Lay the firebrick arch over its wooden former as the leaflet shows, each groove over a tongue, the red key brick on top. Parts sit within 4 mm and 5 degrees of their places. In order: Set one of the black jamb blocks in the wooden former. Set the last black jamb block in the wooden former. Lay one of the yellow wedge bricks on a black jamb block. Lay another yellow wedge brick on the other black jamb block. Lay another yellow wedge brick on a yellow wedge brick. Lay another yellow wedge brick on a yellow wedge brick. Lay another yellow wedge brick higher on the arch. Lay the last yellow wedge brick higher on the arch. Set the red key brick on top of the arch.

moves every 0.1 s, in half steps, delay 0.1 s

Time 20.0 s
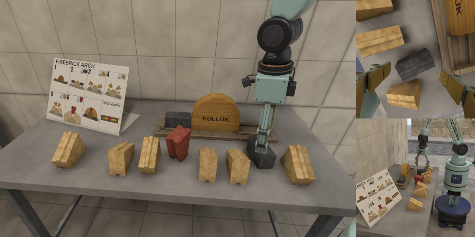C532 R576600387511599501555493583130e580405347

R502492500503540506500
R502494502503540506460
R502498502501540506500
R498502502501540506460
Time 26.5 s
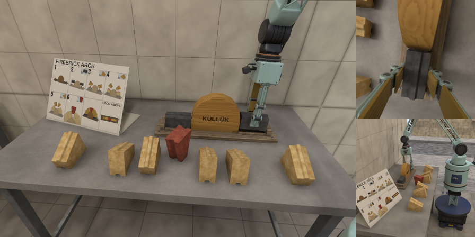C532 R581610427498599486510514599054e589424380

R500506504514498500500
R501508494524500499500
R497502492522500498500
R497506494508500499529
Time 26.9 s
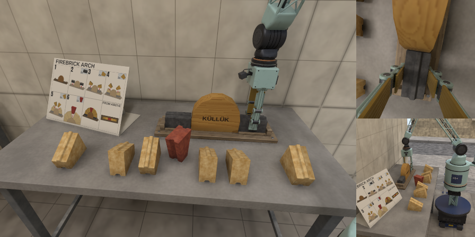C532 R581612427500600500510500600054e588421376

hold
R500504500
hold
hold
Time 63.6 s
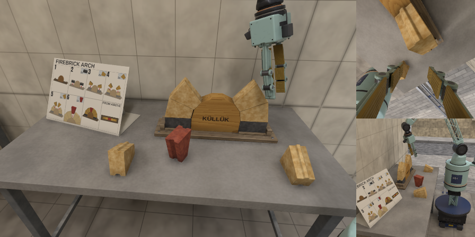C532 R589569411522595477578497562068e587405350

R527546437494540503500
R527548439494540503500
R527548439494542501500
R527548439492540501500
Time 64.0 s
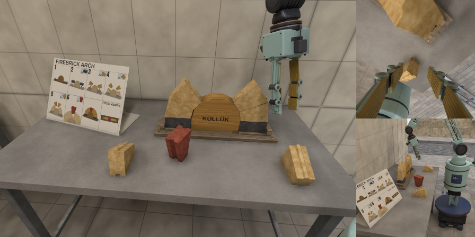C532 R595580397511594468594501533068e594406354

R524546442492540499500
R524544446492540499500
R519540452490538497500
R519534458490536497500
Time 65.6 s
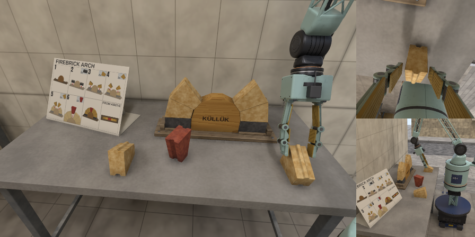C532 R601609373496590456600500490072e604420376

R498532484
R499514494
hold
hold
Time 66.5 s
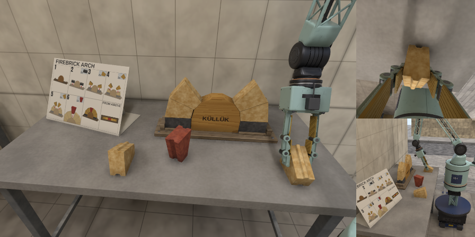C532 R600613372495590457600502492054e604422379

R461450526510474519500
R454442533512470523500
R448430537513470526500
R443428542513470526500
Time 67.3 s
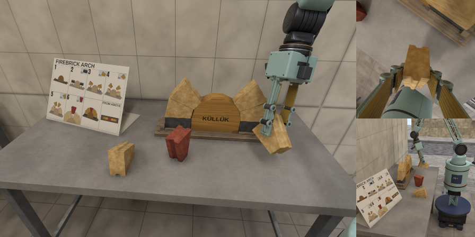C532 R578588387484594471589526537054e596406353

R430424551517470524500
R430426553518468522500
R430426555520468520500
R430428555520468520500
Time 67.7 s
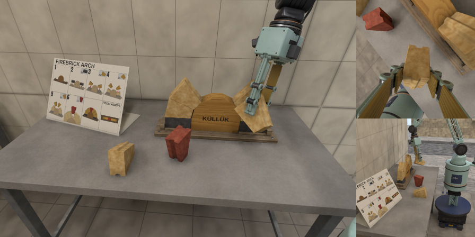C532 R565575396478595478576531557054e594402345

R431430557520470520500
R431434559520470520500
R433440559522468519500
R435448559524468519500
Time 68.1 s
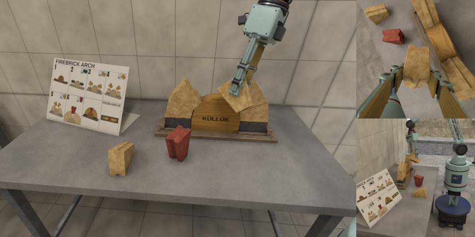C532 R550561409471595486555528579054e591399338

R437456560524470517500
R439466560524470517500
R443480558525470515500
R450494555527470515500
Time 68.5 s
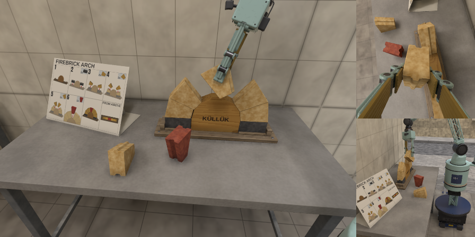C532 R537555421464593494533518593054e588400339

R454508551527470513500
R461518546527472511500
R470520535521478508500
R481516522515486506500
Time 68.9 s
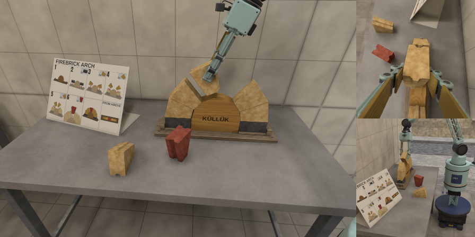C532 R529559430458591502513504599054e586403344

R493506511510492503500
hold
hold
hold
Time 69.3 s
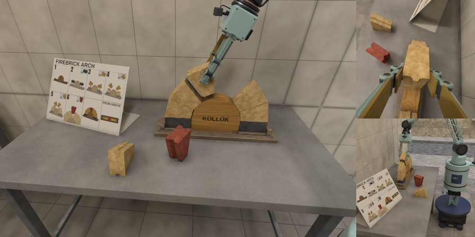C532 R528561432457590504509500600054e586403345

R498504502
R496512502
R494516503
R496514502
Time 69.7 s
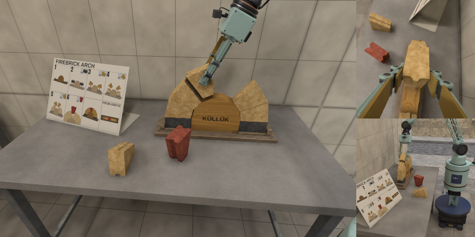C532 R527563432457590504509500600054e585404347

R496512500
R496510500
R496506500
R498506500500500500530
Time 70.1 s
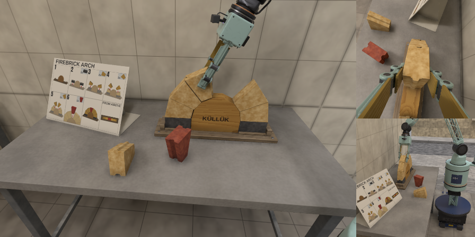C532 R526566432457590504509500600054e584405349

hold
R498502500
hold
hold
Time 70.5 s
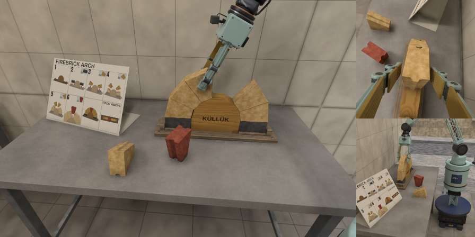C532 R526567432457590504509500600084e583405350

hold
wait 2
R482480502500508498500
R461460504503516494500
R439444503503524490500
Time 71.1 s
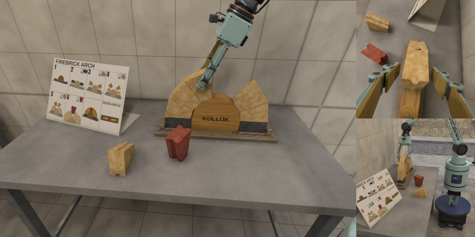C532 R522563433459591507515499599084e582404346

R431444508505528490500
R425450506505530492500
R426462496505528492500
R427474488505528494491
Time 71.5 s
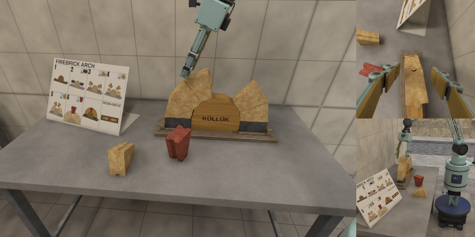C532 R510554434466593516532496595084e577401338

R432490476504530496500
R437502465504530498500
R438512457504528500489
R445516454504526500500
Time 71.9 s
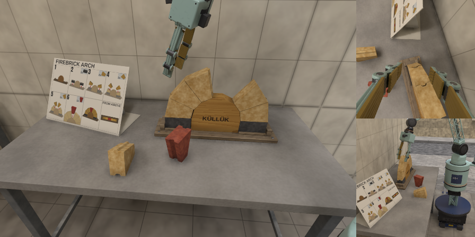C532 R494553427475593525552492585071e568400330

R451522452502526500500
R455524451502524502500
R457526451502524502500
R459528449502524502500
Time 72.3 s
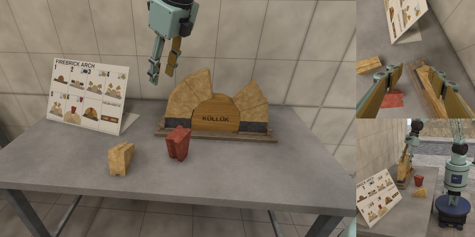C532 R485557417480593531567490574071e561400326

R461528449502524502500
R463530448502524502500
R465532448502524502500
R463532450502524504500
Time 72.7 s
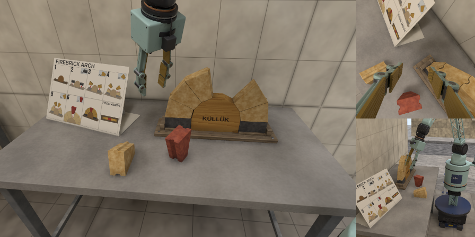C532 R477564407485592536579489561071e553402322

R465532448502524504500
R466536446502524504500
R464538444504526504500
R462540442504526504500
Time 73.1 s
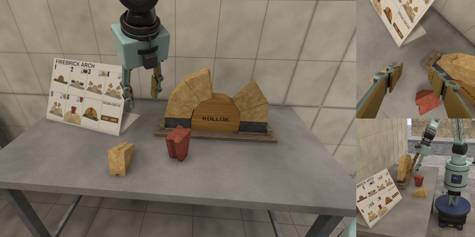C532 R470570398488591540587490548071e546404320

R461542437504528504500
R459546435506530505500
R456552429505532507500
R452558422507534509500
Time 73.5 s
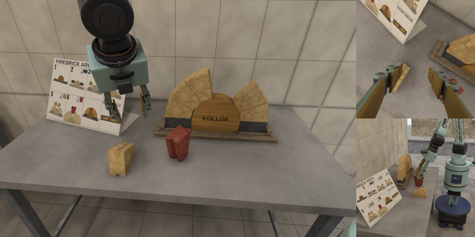C532 R461580383495589546596492525071e528410314

R452562422507538509500
R454560427509538509500
R460552441509536509500
R472540459507528509500
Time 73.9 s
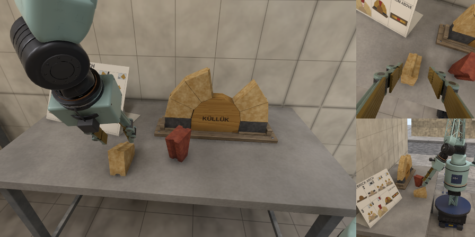C532 R451592368504585553600497498071e509420306

R485526476505518507500
R495512489502508504500
hold
R500500502
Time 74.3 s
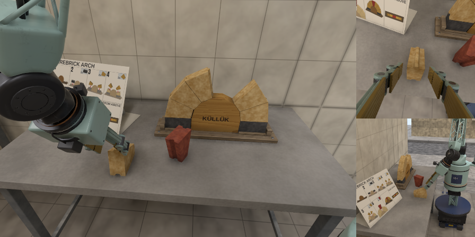C532 R449595365506584555599500489071e504424304

hold
R501508506
R504526517
R505548531
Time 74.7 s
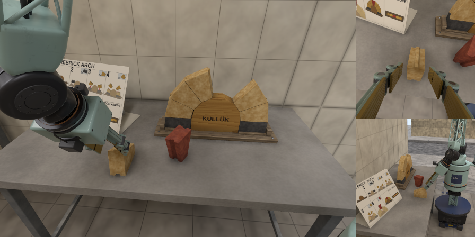C532 R450597366506584554599500489071e503425305

R503564543
R503568545
R504562541
R503546528500498500470
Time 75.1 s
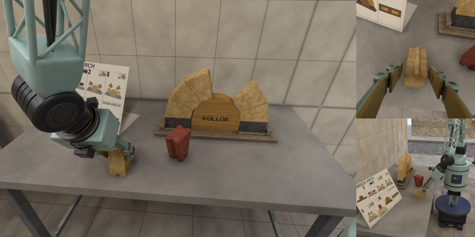C532 R451611375506584554599499489071e495434313

R500524516
R501510506
R500500500502500502500
hold
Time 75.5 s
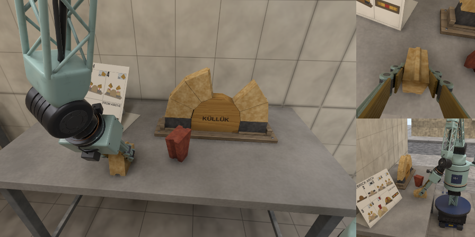C532 R451614377506584554599499490054e493436315

hold
hold
hold
R515478506495492493500
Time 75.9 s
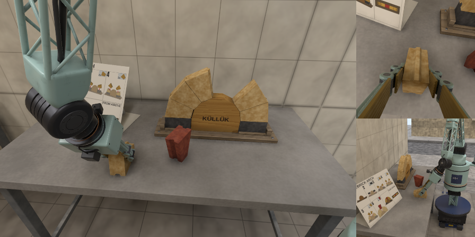C532 R451614377506584554599499490054e493436315

R531454511489484487500
R548428517486480482500
R556412520484478480500
R562408521484476478500
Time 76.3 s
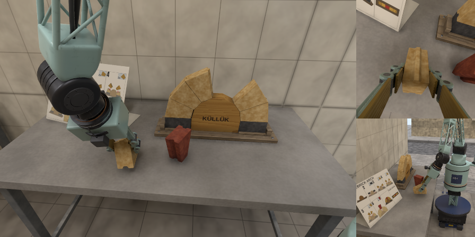C532 R459603380509588547599488504054e506426318

R564410521484476478500
R568418524484476478500
R576420524484476478500
R584422525482474480500
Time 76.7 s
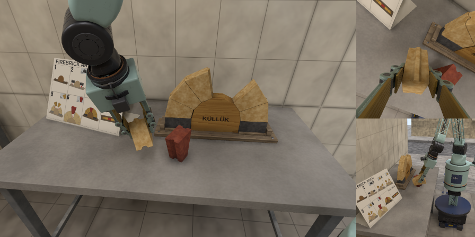C532 R473586384514592537594476524054e524414320

R596428525480472480500
R604438525480472480500
R608446526480472482500
R610450526480472482500
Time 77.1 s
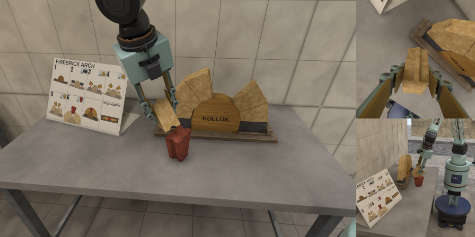C532 R491576388518595527585471544054e538408321

R612454526478470481500
R612458526478470481500
R612458528478470483500
R613460531477470485500
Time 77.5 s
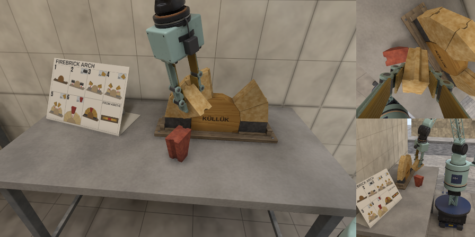C532 R516567394523596514568474568054e556401324

R613462537477468485500
R610464542477468485500
R605468552479468488500
R596472565481466490500
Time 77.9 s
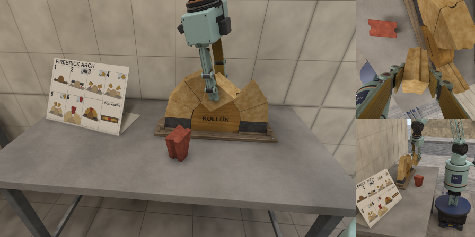C532 R538560402527596503549484586054e567400329

R584480582483464492500
R566490594483464492500
R548500596485462492500
R531506588489464495500
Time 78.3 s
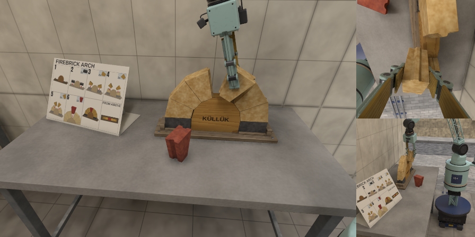C532 R553559419529596496525496597054e570404341

R517506566494470495500
R507502543498478498500
hold
R499494506
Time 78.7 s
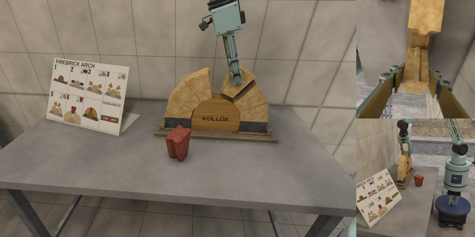C532 R555560429531595497510500600054e569407348

hold
hold
R502506498498500500500
R506516499
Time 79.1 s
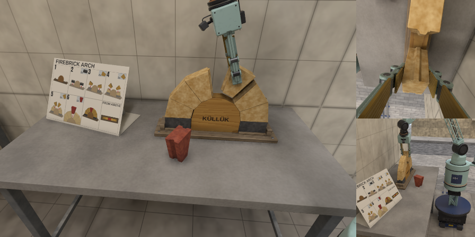C532 R555561429531595497510500600054e569407348

R508520499
R508516499
R506512499
R504508500
